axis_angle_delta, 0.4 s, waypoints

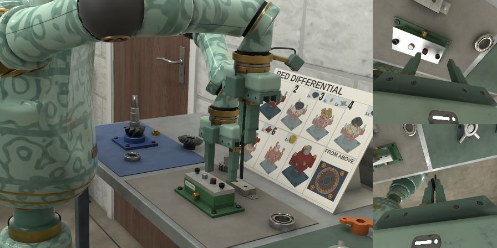R 479 -260 249, 0 1 -100, 54 -84 0, 5. L 445 -31 92, 0 0 -100, 65 -76 0, 66. Base. Camera 390 -1222 540, -2 96 -27, 100 3 3

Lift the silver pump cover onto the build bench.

right position: 0.0 0.1 0.0; gripper: 0.0
left position: -1.1 2.0 0.0; rotation: 0.00 0.00 -1.00 46.6; gripper: 7.6
base: 0.0 0.0 0.0
